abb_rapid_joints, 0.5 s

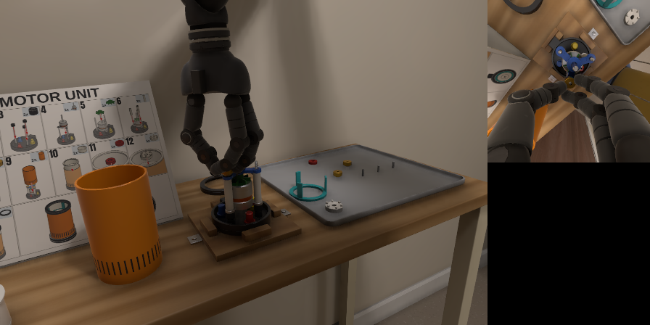R joints 97 18 -119 123 -65 -9 -8, 542 -13 137, 0 -1 -100, -95 -33 1, 0, tips 0 -15 174, 15 18 178, -15 -3 171. Torso joints 897. Base. Camera 163 308 307, 68 -66 -32, -71 -70 -7
MoveAbsJ [96.5,18.5,-118.7,122.7,-64.8,-8.7,-8.3], vmax, fine, tool0;
g_MoveTo 0.0;
Set_thumb [0.0,-14.8,174.2];
Set_index [15.2,18.2,177.6];
Set_middle [-15.2,-2.9,171.2];
Set_torso [896.6];
Set_base [0.0,0.0,0.0];

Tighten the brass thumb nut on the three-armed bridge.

MoveAbsJ [93.0,20.3,-115.2,121.5,-68.1,-9.8,44.3], vmax, fine, tool0;
Set_thumb [0.0,-5.3,170.2];
Set_index [15.2,4.3,172.8];
Set_middle [-15.2,0.5,173.2];
Set_torso [903.4];
